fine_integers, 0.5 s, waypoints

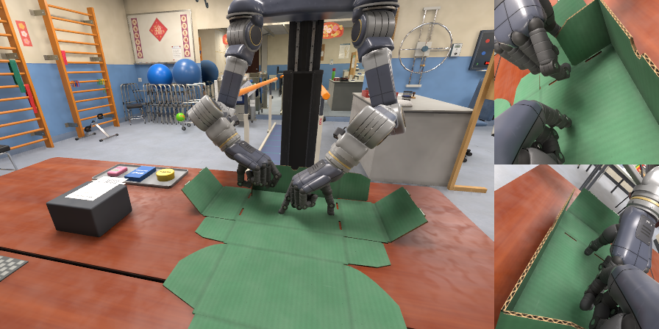R 468 -82 755, 2 10 -100, 13 99 10, 23, tips 17 19 108, 17 73 106, 6 42 72, -10 40 64, -21 40 57. L 500 43 727, 1 3 -100, -17 99 2, 71, tips 14 10 122, 15 -108 123, 6 -44 74, -10 -40 66, -22 -39 60. Base. Camera 1011 23 1052, -90 -22 -38, -24 97 -2
46755,-8230,75520,1979,31191,1513,2320,1729,1942,10785,1671,7275,10639,596,4248,7214,-994,3995,6408,-2126,3952,5750,49968,4318,72700,-2649,31205,392,7080,1366,986,12250,1500,-10816,12261,632,-4374,7409,-971,-3998,6635,-2169,-3910,5998,0,0,0

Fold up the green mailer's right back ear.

50382,-12532,82500,3271,31114,1540,2895,1632,1639,10657,1610,7828,10749,589,4354,7453,-997,4001,6617,-2106,3947,6004,49727,4359,71102,-2885,31309,821,6938,1846,787,12258,1273,-11288,11939,634,-4357,7333,-971,-3992,6632,-2154,-3911,6007,-23,-11,-1
